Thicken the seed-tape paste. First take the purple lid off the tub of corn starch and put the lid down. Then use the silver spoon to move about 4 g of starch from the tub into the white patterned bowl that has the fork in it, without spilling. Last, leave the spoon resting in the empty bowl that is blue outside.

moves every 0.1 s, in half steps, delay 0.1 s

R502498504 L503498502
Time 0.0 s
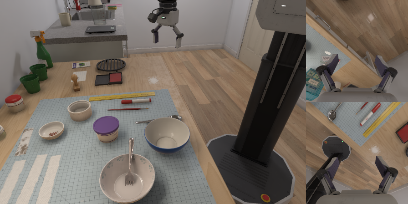C534 R513567449500600500420500559096e508494525 L598553282500600500580500441096e639460337

R497500498 L498502506503498502500
R489506488499498502500 L488506511510492504500
R473512468499496502500 L474516519520484506500
R459522445497492501500 L460526529531476508500
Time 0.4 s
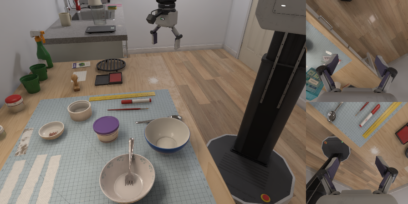C534 R512568447500600500419500559096e507484521 L596554283499600504582503443096e639461337

R443528429496492502500 L448532538536470511500
R435534419493490503500 L440536542542466512500
R434534418493490503500 L437534547544464513500
R432536417492488502500 L437532550545464515500
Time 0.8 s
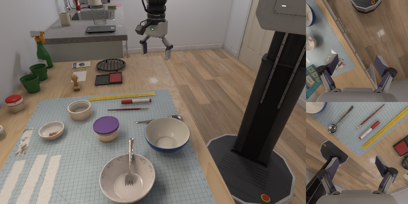C534 R500574433499600499416500554096e507460489 L585561290489596527591520464096e635473334

R432536417491490504500 L437532550544464516500
R432536417492490505500 L438534549544464516500
R432536417492490505500 L437534547545464515500
R433536415492490505500 L438532546545464515500
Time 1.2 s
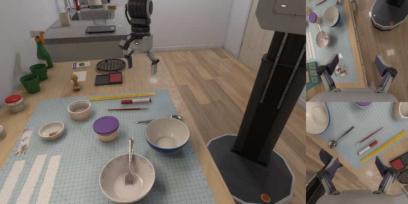C534 R487582417498600496412500548096e507460461 L572567300472583548594534495096e632488331

R432536417492490505500 L438532546545464515500
R432536417494490506500 L437532547544462516500
R434536418492490505500 L437532547545462515500
R437536420492490505500 L438530546544462513500
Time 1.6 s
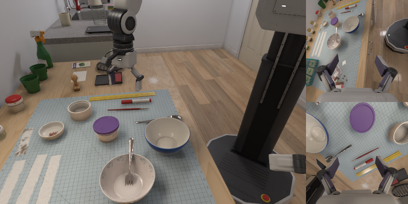C534 R473590400497600493409500542096e509471442 L558574308452563561588539529096e630503331

R441540425493490503500 L438532546545462515500
R449544435 L439532544544462516500
R461548447496496502500 L439532544544462516500
R472550458 L439530544544462513500
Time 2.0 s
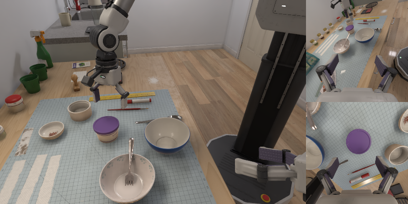C534 R461599386497599490407501537096e510488429 L545581316432539562574532559096e628517333

R484540473 L439530544544464513500
R492528483498500503500 L439532544544462513500
R496514491 L442532543544462513500
R499506497 L445528541541464514500
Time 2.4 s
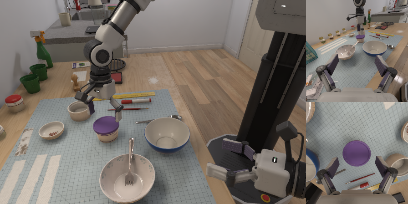C534 R458607381496599489407500537096e511503425 L532587324416516552554517582096e625530340

L454524535533470511500
L468518525525478509500
R503498502 L484508514514486504500
hold
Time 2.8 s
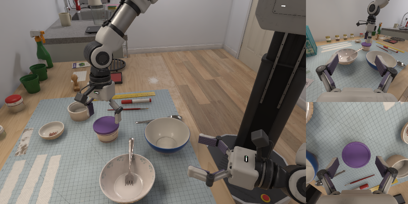C534 R457607381496599489407500537096e511505424 L523592330408501539539501592096e623544349

L504494505502496501500
L507496504
hold
hold
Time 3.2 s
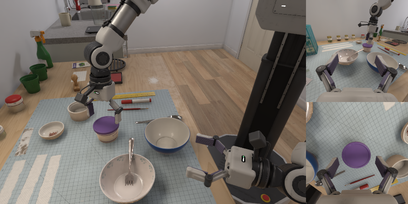C534 R457607381495599489407500537096e511505424 L522592330407500537537500593096e623545350

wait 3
R506494502
R508492503
hold
hold
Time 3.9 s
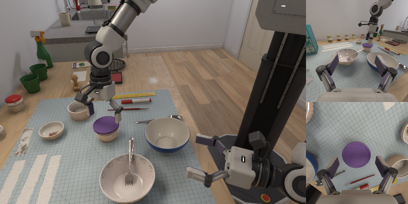C534 R458607381495599489407500537096e511504424 L522593330407500537537500593096e623546350

hold
R506504502
R508512503
R508520503
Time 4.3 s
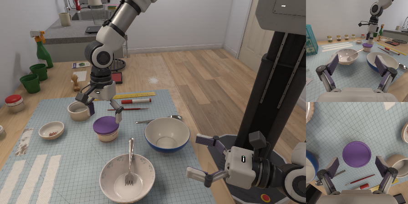C534 R458608381495599489407500537096e511504424 L522593330407500537537500593096e623546350

R506524502
R506524499
R504522498
R503514499
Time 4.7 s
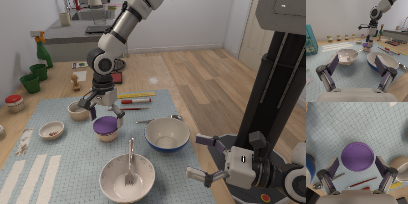C534 R459613381496599489407500537096e512509424 L522593330407500537537500593096e623546350

R504510500
hold
R504500500
hold
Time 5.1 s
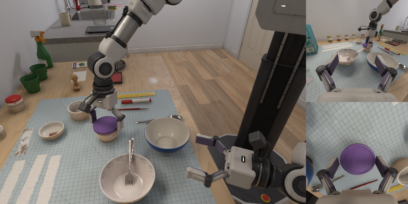C534 R458615381496599489407500537096e512512423 L522593330407500537537500593096e623546350

R503498502500500500486
hold
hold
hold
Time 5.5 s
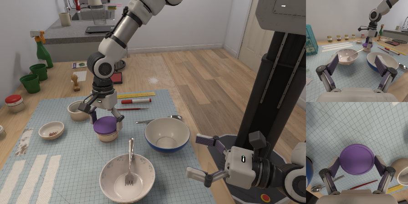C534 R458615380496599489407500537091e512512423 L522593330407500537537500593096e623546350

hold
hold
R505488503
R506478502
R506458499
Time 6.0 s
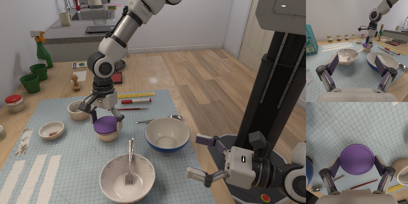C534 R458614381496599489407500537091e512512423 L522593330407500537537500593096e623546350

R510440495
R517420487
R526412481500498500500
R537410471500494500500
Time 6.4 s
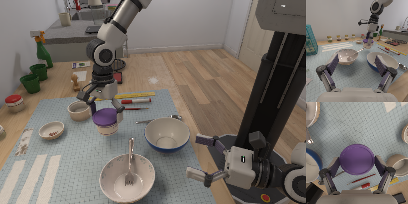C534 R460603379495599488407500537092e512501424 L522593330407500537537500593096e623546350

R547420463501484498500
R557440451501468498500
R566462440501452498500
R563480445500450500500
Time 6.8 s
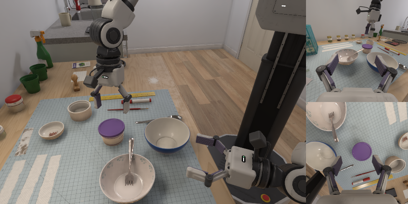C534 R469589371497599488403500522082e516486421 L522592330407500537537500593096e623546350

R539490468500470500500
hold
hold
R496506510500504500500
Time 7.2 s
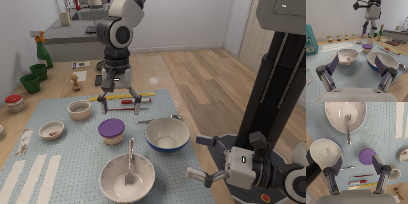C534 R476588365499599488400499505082e520484417 L522593330407500537537500593096e623546350

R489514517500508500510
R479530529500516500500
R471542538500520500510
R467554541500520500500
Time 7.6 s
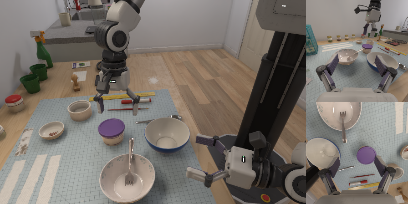C534 R472592369498599488401500512095e518487418 L522593330407500537537500593096e623546350

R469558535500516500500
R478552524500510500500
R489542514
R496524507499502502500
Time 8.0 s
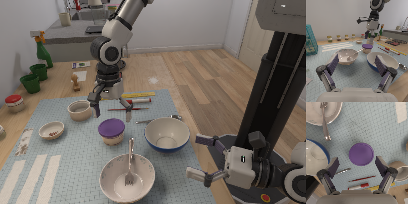C534 R466603375498599488402501521096e514497420 L522593330407500537537500593096e623546350

R501514503
hold
hold
hold
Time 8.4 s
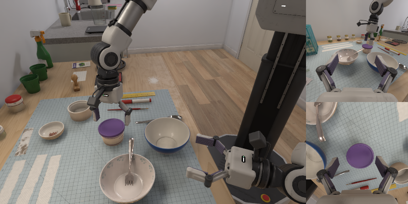C534 R465606375498599488402500522096e514501421 L522593330407500537537500593096e623546350

R502502504
R501506506
R498510511
R495512511
R495512511
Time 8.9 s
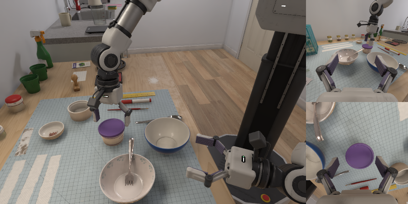C534 R465608376498599488402500522096e514502421 L522593330407500537537500593096e623546350

R497508508
R501504506
hold
R503496502
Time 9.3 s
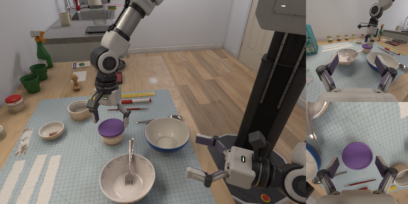C534 R464610377498599488402500522096e513505422 L522593330407500537537500593096e623546350

hold
hold
hold
R503500502
R503504502
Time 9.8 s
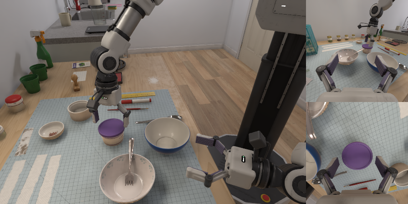C534 R463610377498599488402500522096e513505422 L522593330407500537537500593096e623546350

R504510500
R503514499
R503516499
R504516500
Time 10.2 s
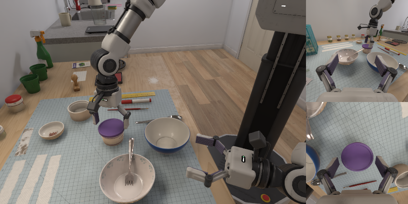C534 R463612377498599488402500522096e513507421 L522593330407500537537500593096e623546350

R503510499
R504508500
hold
hold
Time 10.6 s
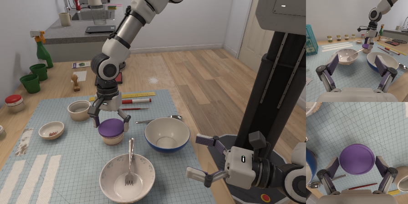C534 R463615377498599488402500522096e514511421 L522593330407500537537500593096e623546350

hold
R503496502499500502484
hold
hold
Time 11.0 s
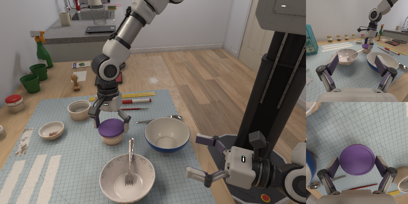C534 R463615377497599488402500522092e514511421 L522593330407500537537500593096e623546350

hold
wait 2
R503488502
R504478500
R507456497
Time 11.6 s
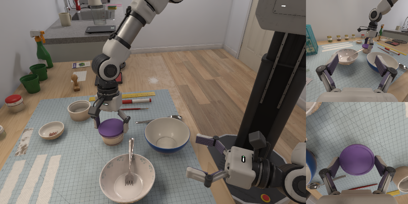C534 R463615377497599488402500522091e514510421 L522593330407500537537500593096e623546350

R512438496
R519418488
R527410479501498498500
R538412467501492498500
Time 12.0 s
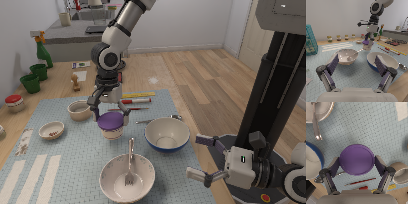C534 R465605376497599487402500522091e514499421 L522593330407500537537500593096e623546350

R548420457503480499500
R561442444502462501500
R573462433500446500500
R580480425501434498500
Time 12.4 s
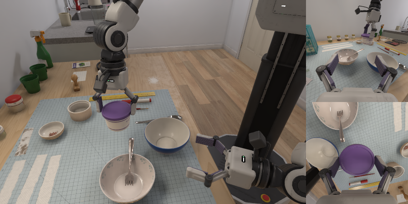C534 R473590368498599488400499509091e519486418 L522593330407500537537500593096e623546350

R584486423499428497500
R585488421498424499500
R587490423498424499500
R586490424498426499500
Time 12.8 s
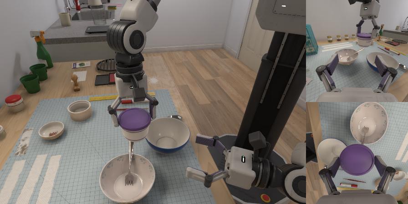C534 R489587352504599489407500463091e528486408 L522593330407500537537500593096e623546350

R585490426498432499500
R580490437498446499500
R574494450498462499500
R567496465498480499500
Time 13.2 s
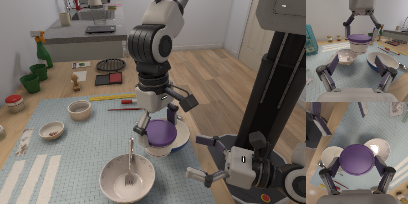C534 R505585338509599492433500425091e538491400 L522593330407500537537500593096e623546350

R564498474
R561496479
R557496482500500500500
R545496486
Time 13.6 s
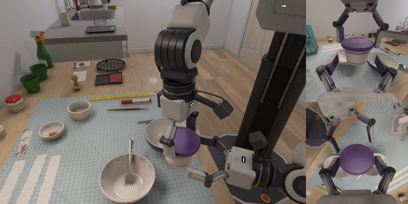C534 R517585332510599493440500420091e546490396 L522593330407500537537500593096e623546350

R531498492
R515498498
R506498502
hold
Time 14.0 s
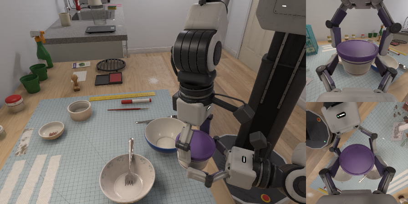C534 R524585329510599493440500420091e550490394 L522593330407500537537500593096e623546350

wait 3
R502498504
R501498506
hold
hold
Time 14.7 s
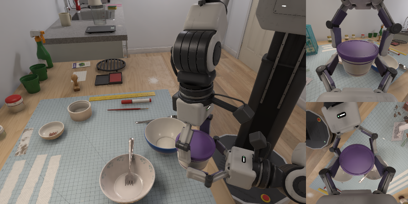C534 R523585329510599493440500420091e549490394 L522593330407500537537500593096e623546350

hold
L507494504500500500492
L507494507
hold
hold
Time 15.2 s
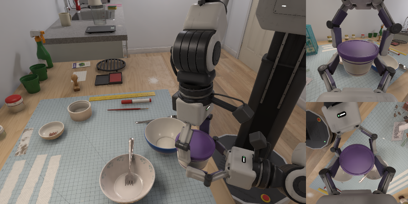C534 R523585329510599493440500420091e549489394 L522593330407500537537500593088e623545350

hold
L507494504500500500477
hold
hold
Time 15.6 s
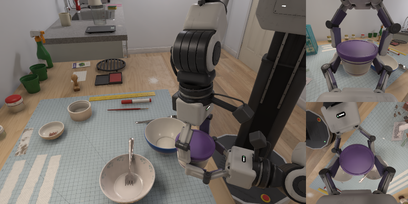C534 R523585329510599493440500420091e549489394 L522593330407500537537500593078e623545350

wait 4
R502496501
R502492501
R503486502
R502480504
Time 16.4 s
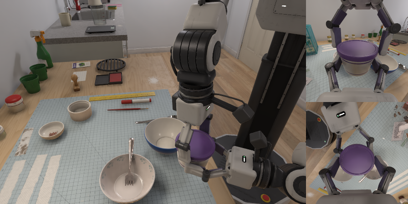C534 R523585329510599493440500420091e549490394 L522592330407500537537500593076e623544350

R502472508
R500470519500498500500
R498472544500494500500 L511494505
R494480569500488500500 L519494500
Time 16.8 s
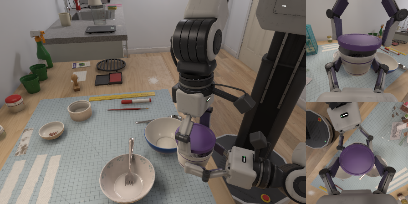C534 R523580331510599492441500419091e550485395 L522593330407500537537500593076e623545350

R491490596500484500500 L532494494
R489496611503484499500 L541496491
R487500617503482499500 L545494488
R488502620503482499500 L546494487
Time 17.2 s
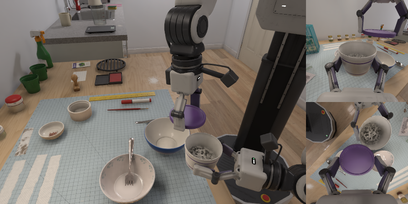C534 R521579350510599493449499414091e547471400 L528593328407500536536500593076e622538346

R488502620503482499500 L537496490
R488502620503482499500 L525496494
R486502619502480501500 L513496499
R486502619502480501500
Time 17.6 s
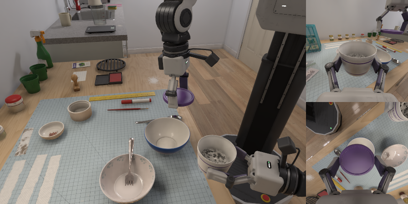C534 R518579373512599494461499408091e540461411 L534592326407500537537500593076e624533342

R486502619502482501500
R485502621504482500500
R487502622504482500500
R486502619503482502500
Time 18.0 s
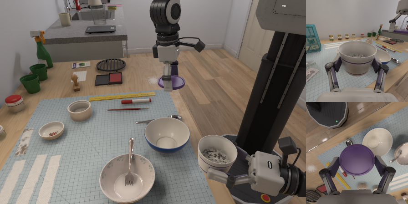C534 R514580396512599495473499404091e527455427 L534592326407500537537500593076e624533342

R487504617503482502500
R488508613503482502500
R490524598503484502500
R491546577503488502500
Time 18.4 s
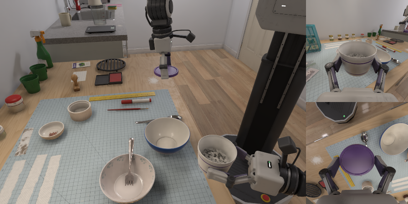C534 R512581418513599497484499401091e514455451 L534592326407500537537500593076e624533342

R493574548
R498596522 L506498499
R500612507
R502614504
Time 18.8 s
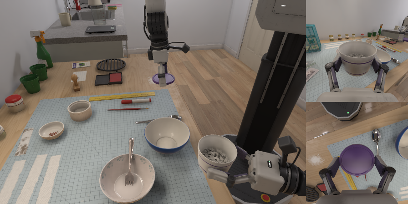C534 R510597426513599499488500401091e506467456 L534592326407500536536500593076e624533342

R502612504
R502602504
R501582503
R501562503
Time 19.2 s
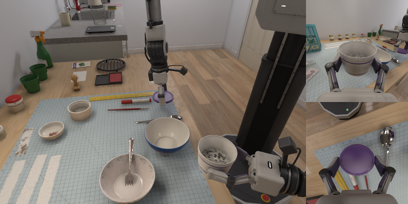C534 R510618426513599499488501401091e504484442 L534592326407500537537500593076e624533342

R502540501
R503526502499498502500
R505514503
R504506505
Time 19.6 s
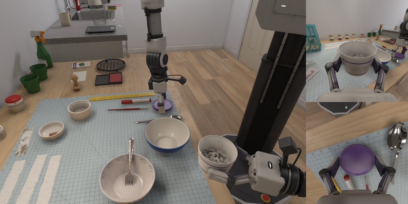C534 R510627426512599499489500401091e505494437 L534592326407500537537500593076e624533342

R504500505
R503498502500500500510
hold
R505496503
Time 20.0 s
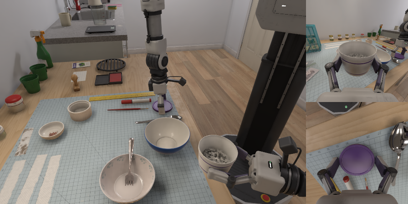C534 R510628426512599499489500401096e505495436 L534592326407500537537500593076e624533342

hold
hold
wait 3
R504492505 L507494504
hold
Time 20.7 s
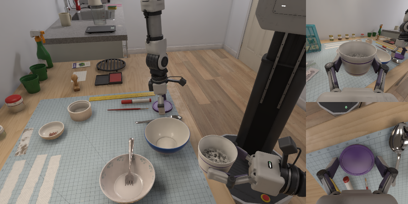C534 R510628426512599499489500401096e505495436 L534592326407500537537500593076e624533342

hold
R505494503
hold
hold
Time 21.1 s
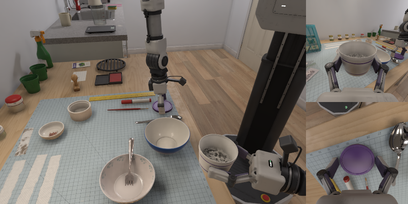C534 R510628426513599499489500401096e505495436 L534592326407500537537500593076e624532341

R504486505
R502474504499500502497
R503450502
R504430500501500503489
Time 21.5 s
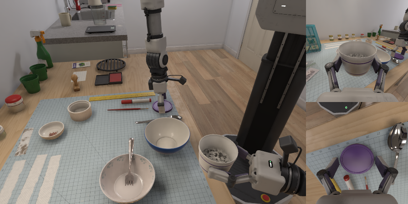C534 R510626426512599498489500401094e505493437 L534592326407500537537500593076e624532341

R504408498501498503500
R503400492502496504483
R497404482501492506500
R491422466501486510469
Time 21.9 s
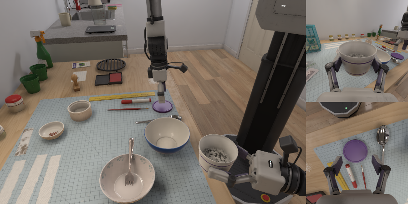C534 R509610424511599498490499400073e505479444 L535592326407500537537500593076e624532341

R480448442501480513500 L504498500
R472476425501476513477
R469500421501478510500
R474516429500482507500
